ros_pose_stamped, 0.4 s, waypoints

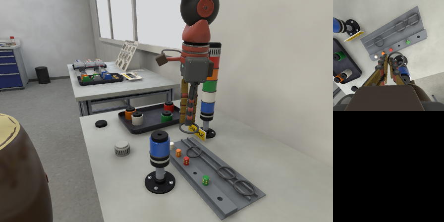R 510 -288 179, 7 9 -99, -72 -69 -11, 5. Camera 93 -549 405, 71 58 -39, 63 -77 1
pose: {position: {x: 0.5102, y: -0.2877, z: 0.1787}, orientation: {x: -0.919, y: 0.391, z: -0.013, w: 0.053}}
gripper: {position: 0.0047}

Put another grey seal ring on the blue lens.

pose: {position: {x: 0.4376, y: -0.2529, z: 0.2131}, orientation: {x: -0.948, y: 0.302, z: -0.025, w: 0.097}}
gripper: {position: 0.0000}
